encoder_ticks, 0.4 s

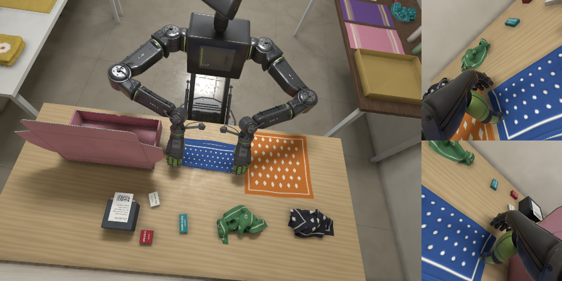R joints 92 37 -100 105 52 -71 78, 541 -123 44, 1 -1 -100, 100 -2 1, 70, tips 15 4 124, 21 89 126, 4 89 126, -13 90 122, -27 90 109. L joints 85 41 -92 104 51 -72 70, 544 145 43, -1 0 -100, -100 1 1, 71, tips 15 -4 124, 21 -89 126, 4 -90 126, -13 -90 122, -28 -92 108. Torso joints 323. Base. Camera 931 -47 1082, -43 6 -90, -7 99 10
3092,2470,910,3242,2635,1245,2938,70,15,4,124,21,89,126,4,89,126,-13,90,122,-27,90,109,3020,2516,1006,3237,2632,1234,2841,71,15,-4,124,21,-89,126,4,-90,126,-13,-90,122,-28,-92,108,323,0,0,2048

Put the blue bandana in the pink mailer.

3125,2460,934,3242,2678,1215,2920,70,15,4,124,21,89,125,4,90,126,-13,89,122,-28,91,109,3066,2514,1010,3231,2680,1217,2822,71,15,-4,124,21,-90,125,4,-89,125,-13,-90,122,-27,-91,108,324,0,0,2048
